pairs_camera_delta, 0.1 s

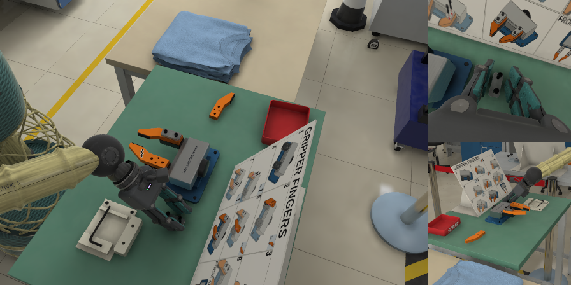R -89 174 803, 60 64 48, -35 75 -56, 34. Camera 787, 2 -59 -81

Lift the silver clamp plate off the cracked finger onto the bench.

position x=+0 y=-18 z=-24 rotation rx=-0.2 ry=+0.1 rz=-0.1 grip=+8
